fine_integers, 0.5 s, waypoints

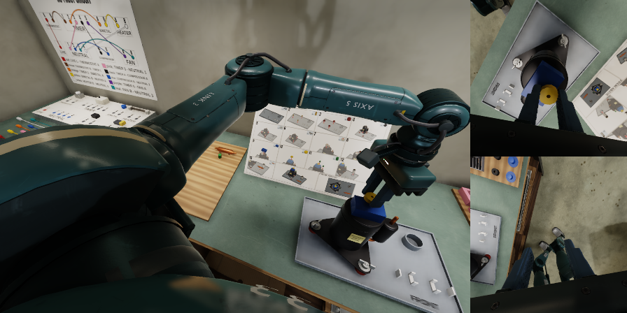R 366 -329 278, -1 0 -100, -57 -82 1, 48. L 497 59 196, 0 0 -100, 66 75 0, 25. Base. Head 48 41. Camera 85 63 554, 50 56 -66, 75 -67 0
36615,-32872,27820,29923,-9448,-109,4759,49704,5945,19603,-11089,-29372,-21,2499,0,0,0,8426,7206

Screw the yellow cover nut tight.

36628,-32892,27803,29925,-9449,-113,4759,49751,5927,19758,-10612,-29566,-13,3499,-3,7,2,8423,7206
